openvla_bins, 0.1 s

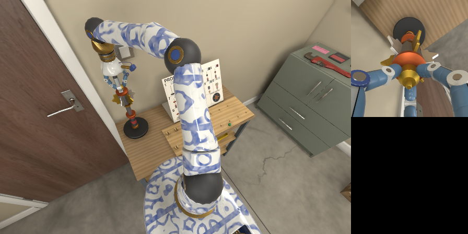R -258 -140 714, 0 58 81, -63 63 -45, 24, tips 0 -21 146, 18 9 145, -16 11 146. Base. Head -29 54. Camera 867, 0 -58 -81

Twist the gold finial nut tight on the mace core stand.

128 128 128 128 152 161 16 128 128 128 128 128 128 128 128 128 128 128 128 128 128
